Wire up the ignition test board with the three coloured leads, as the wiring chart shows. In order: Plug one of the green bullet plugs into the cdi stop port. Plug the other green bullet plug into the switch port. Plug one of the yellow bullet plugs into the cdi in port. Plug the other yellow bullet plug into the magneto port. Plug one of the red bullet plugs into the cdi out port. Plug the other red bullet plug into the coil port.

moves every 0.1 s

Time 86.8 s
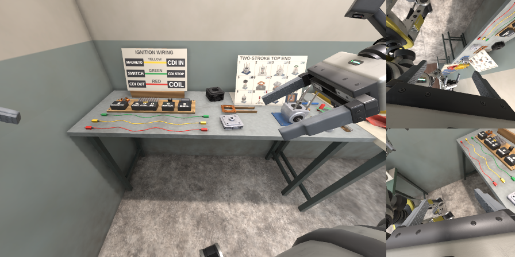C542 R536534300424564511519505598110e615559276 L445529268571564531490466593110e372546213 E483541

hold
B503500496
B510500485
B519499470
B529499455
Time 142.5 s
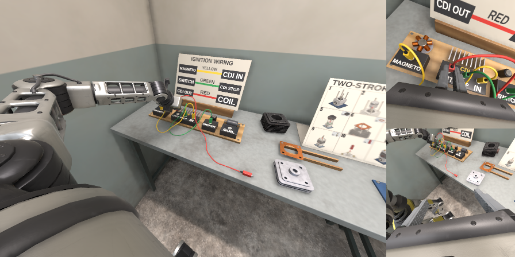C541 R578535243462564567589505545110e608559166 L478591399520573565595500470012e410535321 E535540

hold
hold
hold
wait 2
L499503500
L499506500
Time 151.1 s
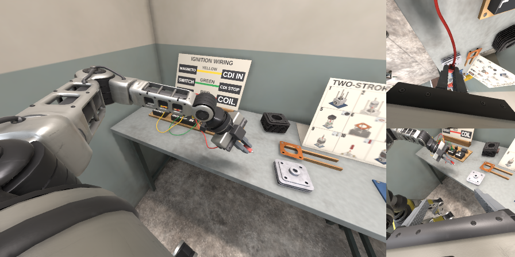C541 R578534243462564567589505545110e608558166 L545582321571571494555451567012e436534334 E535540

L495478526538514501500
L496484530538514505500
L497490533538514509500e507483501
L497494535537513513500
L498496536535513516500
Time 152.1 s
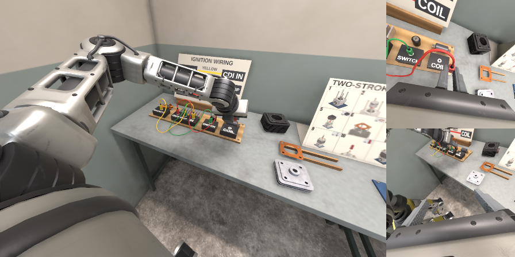C541 R578535243462564567589505545110e608559166 L542575357545572552587478455012e448518335 E535540

L502524533514508518500e522502502
L503531524506504509500e517510502
L503531515
L503525508
L502516503
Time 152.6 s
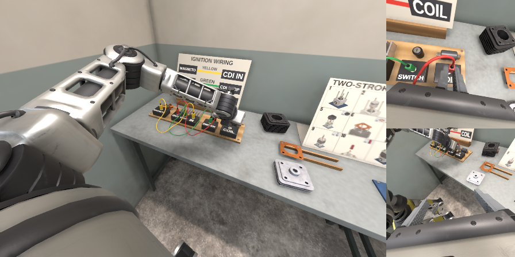C541 R578534243462564567589505545110e608558166 L544589369537572558584500446012e456522335 E535540

L501508501
L500503500
hold
hold
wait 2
L500503500501500500500
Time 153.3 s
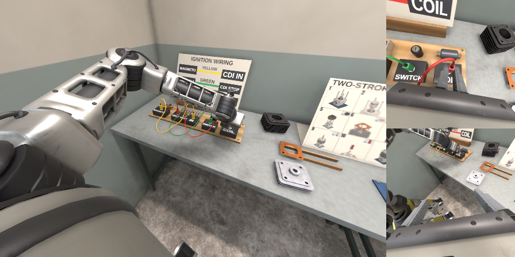C541 R578535243462564567589505545110e608558166 L544591369537572558584500446012e457524336 E535540

L500507501
L500509501
L500508500
L500509500
L500512500
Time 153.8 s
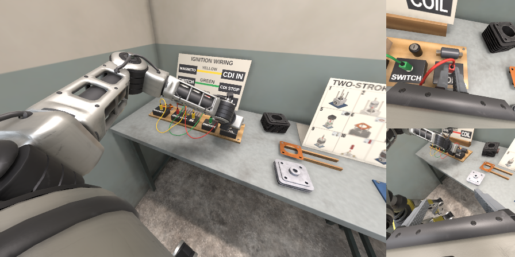C541 R578535243462564567589505545110e608559166 L544595369537572559584500446012e458526336 E535540

L500515499
L500518499
hold
hold
L500505499e502497500
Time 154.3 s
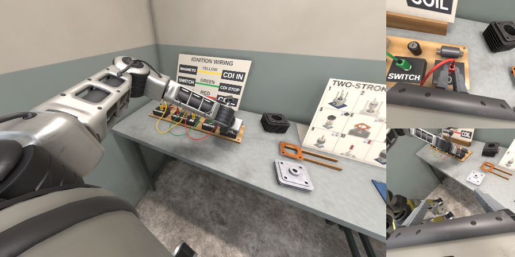C541 R578535243462564567589505545110e608559166 L544597370538570560585500447012e458528336 E535540

L500499499e501493500
L500498499
L500497499
hold
hold
L500500500
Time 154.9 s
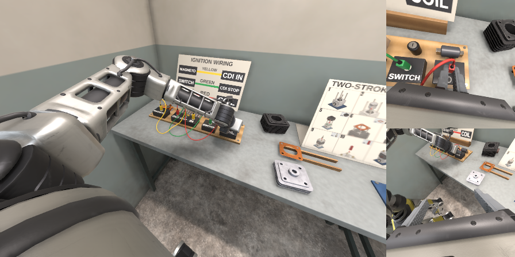C541 R578536243462564567589506545110e607560166 L544598369537572559584500447012e458528336 E535540

hold
hold
hold
L500500500500500500518
hold
hold
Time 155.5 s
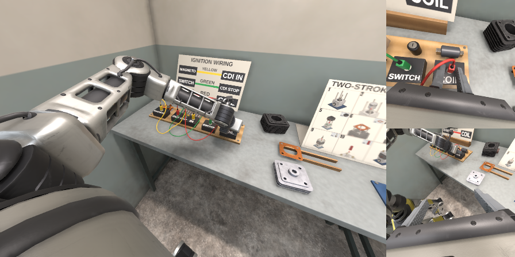C541 R578536243462564567589505545110e607560166 L544598369537572559584500446030e458528336 E535540

hold
L498497496
L492490486
L489482476
L490474468
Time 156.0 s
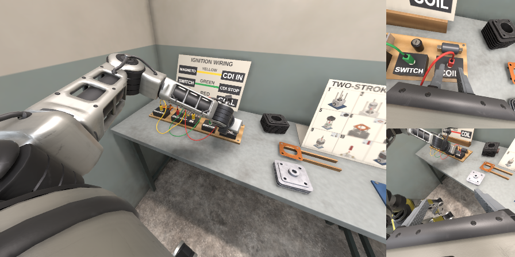C541 R578536243462564567589505545110e607560166 L541594364537572559584500446030e455526336 E535540

L496468466501500500500e495481498
L503464467502500499500e504478497
L509463469502500499500
L511462471502500499500
L512464473503500499520
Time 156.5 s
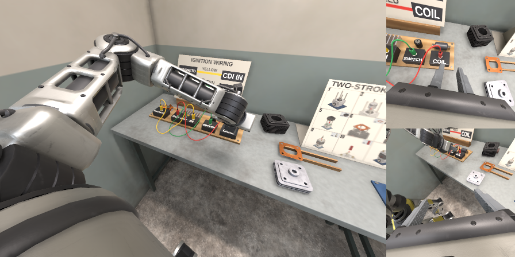C541 R578536243462564567589506545110e607560166 L543575347539569561584500446030e456516334 E535540

L511468477502500499500
L509475482501500499500e512484495
L507482487501500499500
L504489492
L502495496
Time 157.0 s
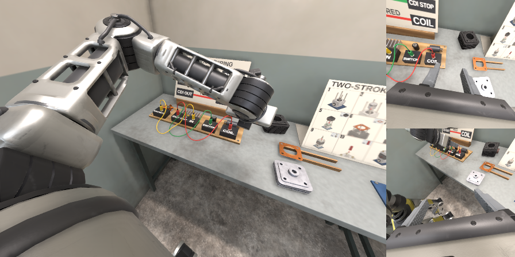C541 R578536243462564567589505545110e607560166 L547564338540567563584500446050e461509332 E535540

hold
hold
hold
hold
hold
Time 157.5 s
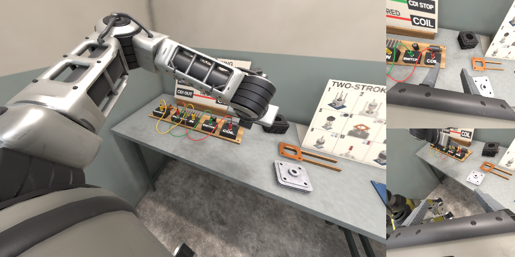C541 R578536243462564567589505545110e607560166 L547563337540567563584500446050e462509332 E535540

hold
hold
hold
hold
hold
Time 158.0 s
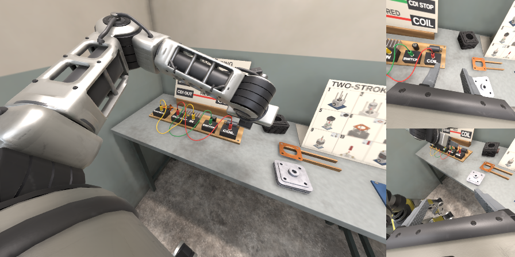C541 R578536243462564567589505545110e607560166 L547563337540567563584500446050e462509332 E535540

done
